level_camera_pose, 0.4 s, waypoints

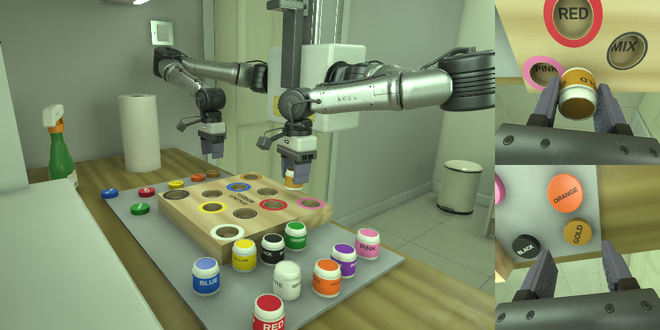R -115 275 1041, 0 100 0, -59 0 81, 57. L 118 256 753, 0 100 0, -43 0 90, 43. Base. Camera 366, 0 29 96, 100 -1 0
R471569510500600500441500581057 L529564438500600500457500590043 B500500500

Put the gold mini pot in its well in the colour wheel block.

L510566467500600500475500597037
